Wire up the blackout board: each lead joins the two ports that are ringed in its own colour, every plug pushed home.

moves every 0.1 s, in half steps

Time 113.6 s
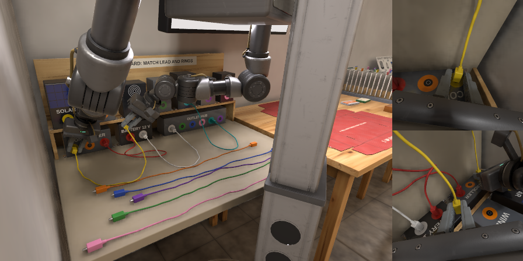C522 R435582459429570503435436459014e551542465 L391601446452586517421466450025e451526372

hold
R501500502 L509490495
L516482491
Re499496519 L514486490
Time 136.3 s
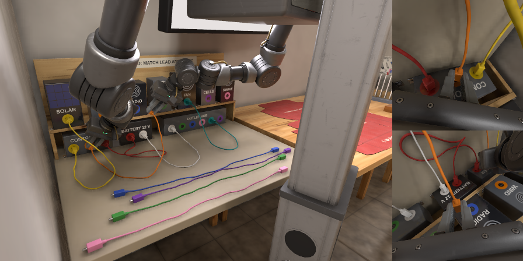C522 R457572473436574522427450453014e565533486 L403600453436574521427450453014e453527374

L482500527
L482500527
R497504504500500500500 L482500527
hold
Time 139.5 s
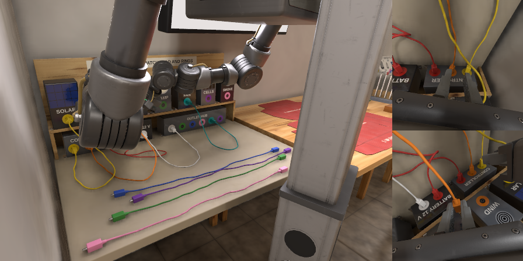C522 R437572460436573523427450453014e546532478 L412582435465589529414482451025e463537351

R450498467 L520474396509498487500
R453500468e450490471 L524484396508496494500
R451500469498500501500e450488471 L527492402511496499500
R454498471 L530500418514496502500e593510454
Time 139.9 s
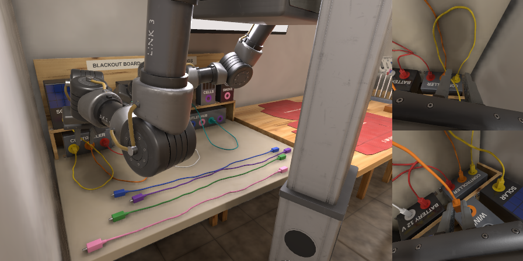C522 R427572454436573522427450453014e535530471 L417579415468588535415489449025e486542343

R461498475 L532508435518496504500e581504455
R476498483 L521506462e551500468
hold
L501500502
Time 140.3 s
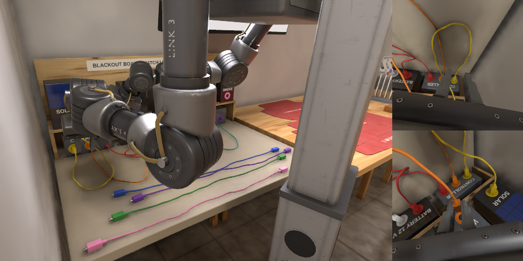C522 R423572451435573522427450453014e530529467 L421580408465585541416491447025e497543337

hold
hold
hold
hold
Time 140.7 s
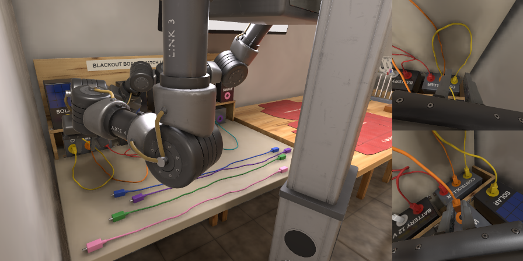C522 R423572451435573522427450453014e530529467 L421580408466585540416491447025e497543337

hold
hold
R493500513
R484500526
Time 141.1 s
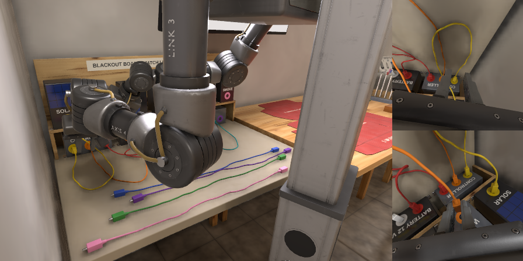C522 R422572453436573522427450453014e530529467 L421580408466585540416491447025e497543337

R479500530
R481500530
R484498526
R487498522
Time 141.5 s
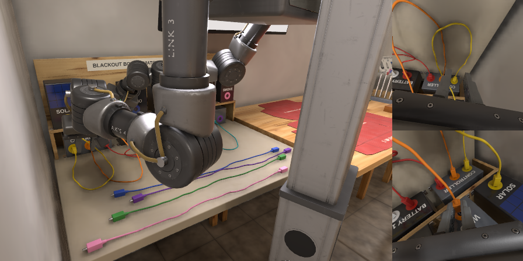C522 R418572458436573522427450453014e528528468 L421580408466585540416491447025e497543337

R487498520
R487498520
R487500520
R487500522
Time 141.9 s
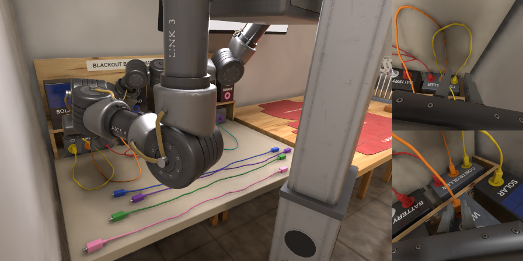C522 R417572461436574521427450453014e527527468 L421580408466585541416491447025e497543337

R484500526
R484500526
hold
hold
